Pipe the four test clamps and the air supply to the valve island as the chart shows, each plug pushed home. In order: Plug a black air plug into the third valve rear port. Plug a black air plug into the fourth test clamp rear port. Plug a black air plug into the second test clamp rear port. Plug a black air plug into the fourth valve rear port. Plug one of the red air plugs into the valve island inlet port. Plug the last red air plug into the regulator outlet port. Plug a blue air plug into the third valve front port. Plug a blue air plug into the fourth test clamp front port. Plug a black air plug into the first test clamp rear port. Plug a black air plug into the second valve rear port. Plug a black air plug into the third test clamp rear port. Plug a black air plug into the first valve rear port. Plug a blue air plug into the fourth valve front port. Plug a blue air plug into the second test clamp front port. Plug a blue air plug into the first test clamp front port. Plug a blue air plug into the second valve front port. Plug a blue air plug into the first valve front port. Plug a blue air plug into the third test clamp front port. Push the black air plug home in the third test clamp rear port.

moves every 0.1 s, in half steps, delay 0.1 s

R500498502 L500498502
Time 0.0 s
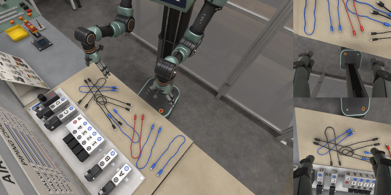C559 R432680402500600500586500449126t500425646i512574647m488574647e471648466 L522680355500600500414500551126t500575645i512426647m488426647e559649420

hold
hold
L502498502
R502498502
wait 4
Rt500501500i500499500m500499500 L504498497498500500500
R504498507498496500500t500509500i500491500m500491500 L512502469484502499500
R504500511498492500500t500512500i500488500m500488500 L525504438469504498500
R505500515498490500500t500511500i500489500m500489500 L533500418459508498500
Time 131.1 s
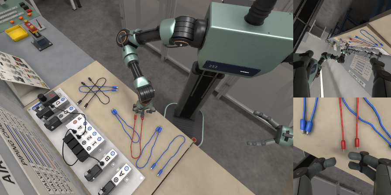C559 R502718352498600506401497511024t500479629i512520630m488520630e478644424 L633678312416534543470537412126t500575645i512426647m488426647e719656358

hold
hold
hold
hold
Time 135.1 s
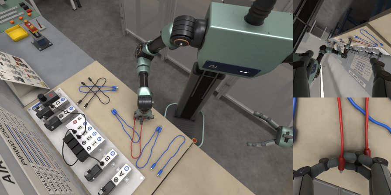C559 R501734349500600507401499516007t500487628i512511630m488510630e499666424 L632677312416534543470536412126t500575645i512426647m488426647e719656356

R515464491507542462500t500515491i500487493m500486492
R510464488511548461500t500517489i500485492m500484491
R506464487515552462500t500518488i500485491m500484490
R501468485517554464500
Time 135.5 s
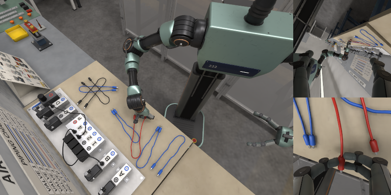C559 R505727347528596507413523544007t500486628i512510630m488510630e484654421 L632677312416534543470536412126t500575645i512426647m488426647e719656356

R499470484518556466500t500515491i500487493m500486492
R495472483520556468500t500513493i500489494m500488494
R491474483522556469500
R487476484521556469500
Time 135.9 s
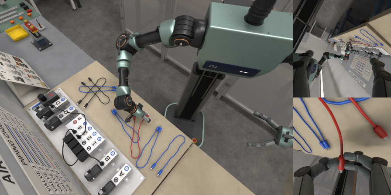C559 R505720343553585503445532577007t500486629i512510630m488510631e477646417 L632677312416535543470536412126t500575645i512426647m488426647e719656356

R482476483521556469500
R478476484522556469500
R478478484523554471500
R474480483523554471500
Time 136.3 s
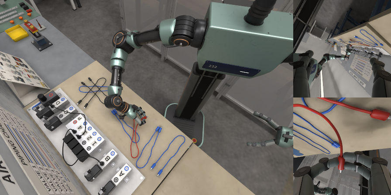C559 R502715339569572491487525596007t500486629i512510630m488510631e474641416 L632677312416535543470536412126t500575645i512426647m488426647e719656356

R472480483522554469500
R468480482524554469500
R464480485524552469500
R460482483522554469500
